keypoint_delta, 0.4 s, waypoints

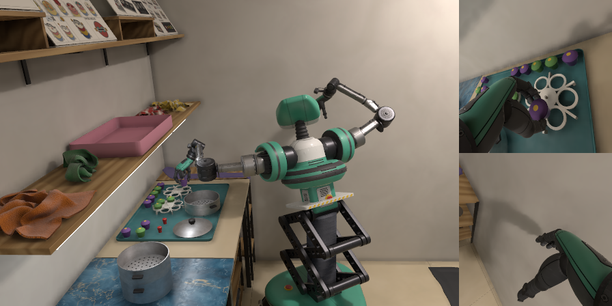R 502 541 2258, 0 100 1, -41 -1 91, 96, tips 15 -12 123, 21 106 124, 4 106 125, -13 107 122, -28 104 102. L -328 807 2028, -1 100 -1, 91 1 42, 37, tips 15 -19 124, 24 -71 125, 6 -71 125, -10 -42 56, -22 -42 51. Base. Camera 885, -2 31 95, 100 8 0

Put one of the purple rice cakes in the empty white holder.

R500500500 L508519513486500494513500506t500490498i500506499m500503499r499499499l500500500 B500500500
